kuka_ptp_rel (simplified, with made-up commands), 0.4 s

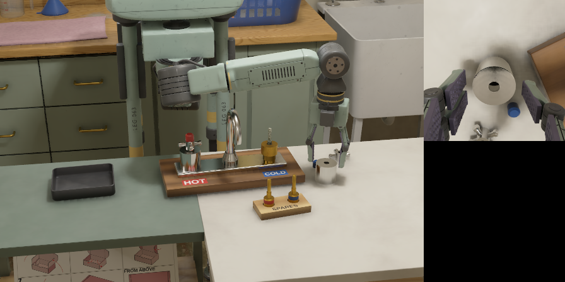R joints 10 113 -81 90 -67 98 -73, 629 323 65, 0 0 -100, -40 -92 0, 63. Torso joints 520. Camera 2087 -123 838, -89 10 -44, 12 99 -2

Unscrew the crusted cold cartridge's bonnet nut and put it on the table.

PTP_REL {A1 1.81, A2 3.82, A3 5.27, A4 -2.50, A5 3.73, A6 5.49, A7 11.82}
